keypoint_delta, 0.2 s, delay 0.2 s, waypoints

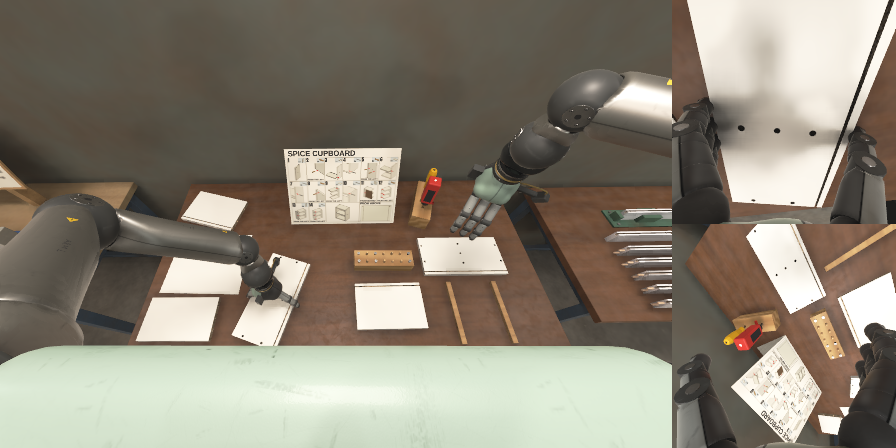R 347 492 380, 8 97 25, -43 26 -86, 126, tips 0 -92 134, 23 90 136, 0 90 136, -23 90 136. L -213 840 240, -2 100 1, 95 2 -31, 126, tips 0 83 141, 23 -81 142, 0 -82 142, -23 -82 142. Base. Head 0 57. Camera 855, 0 84 54, 100 0 0

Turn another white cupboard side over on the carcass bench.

R499500501t500499499i500501500m500500500r500501499 L500503500501500501500500498t500501498i500498499m500498498r500499499 B500499500
